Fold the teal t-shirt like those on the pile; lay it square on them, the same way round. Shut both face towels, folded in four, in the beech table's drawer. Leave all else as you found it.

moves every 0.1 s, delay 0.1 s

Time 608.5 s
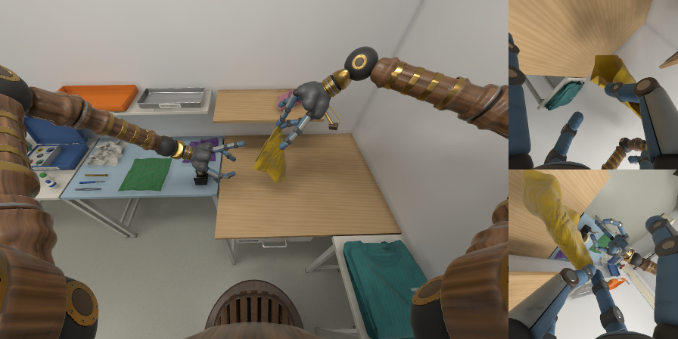C552 R526609390433574504426433504000t500493681i615500677m501506682r384500677e648561313 L475664383588547503497500600059t500540679i644500660m500461679r354500657e375546332 E500552

hold
hold
hold
hold
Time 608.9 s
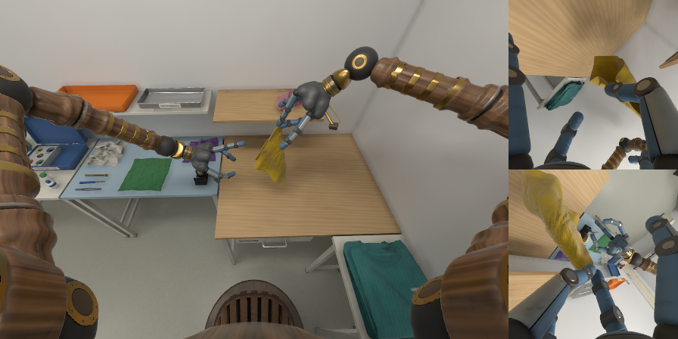C552 R526609390433574504426433504000t500493681i615500677m501506682r384500677e648561313 L475664383588547503497500600059t500540679i644500660m500461679r354500657e375546332 E500552

hold
hold
hold
hold
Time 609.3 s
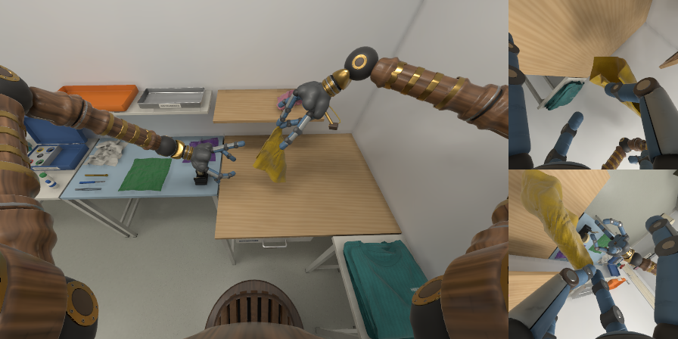C552 R526609390433574504426433504000t500493681i615500677m501506682r384500677e648561313 L475664383588547503497500600059t500540679i644500660m500461679r354500657e375546332 E500552

hold
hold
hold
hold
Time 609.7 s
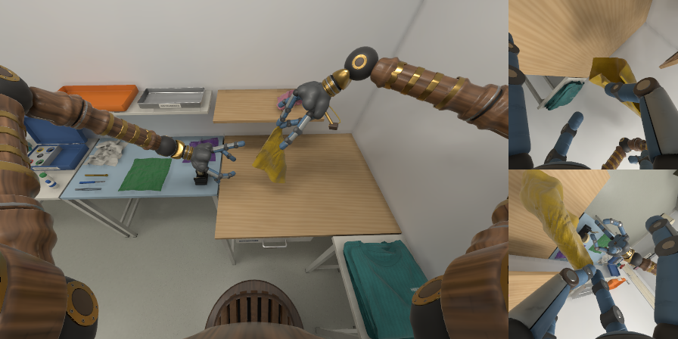C552 R526609390433574504426433504000t500493681i615500677m501506682r384500677e648561313 L475664383588547503497500600059t500540679i644500660m500461679r354500657e375546332 E500552

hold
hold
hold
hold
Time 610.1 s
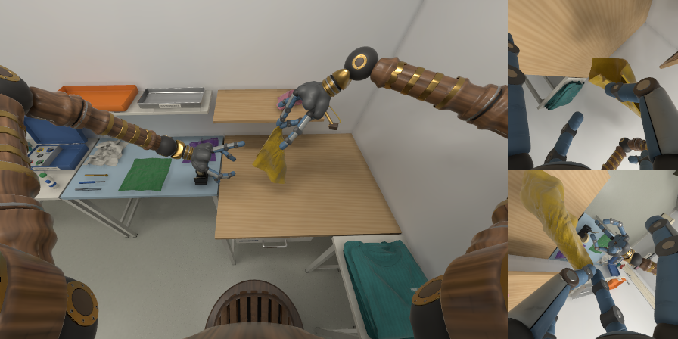C552 R526609390433574504426433504000t500493681i615500677m501506682r384500677e648561313 L475664383588547503497500600059t500540679i644500660m500461679r354500657e375546332 E500552

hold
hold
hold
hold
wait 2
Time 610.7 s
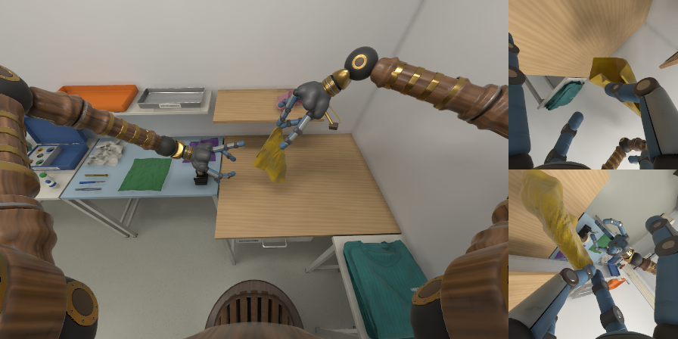C552 R526609390433574504426433504000t500493681i615500677m501506682r384500677e648561313 L475664383588547503497500600059t500540679i644500660m500461679r354500657e375546332 E500552

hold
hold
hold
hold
